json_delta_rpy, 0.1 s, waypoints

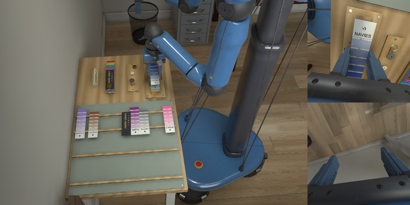R 448 -455 94, 0 0 -100, 0 100 0, 94. L 336 19 68, 0 1 -100, 99 14 0, 38. Base. Camera 260 1079 1121, 5 -64 -77, -100 -6 -1

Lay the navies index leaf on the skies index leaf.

{"right": {"position": {"x": -0.1, "y": 0.2, "z": 0.2}}, "left": {"position": {"x": -0.5, "y": -0.5, "z": -0.6}, "rotation": {"roll": -0.1, "pitch": 0.1, "yaw": 0.4}, "grip": 0.36}, "base": {"forward": 0.0, "left": -0.1, "turn_left": 0.0}}
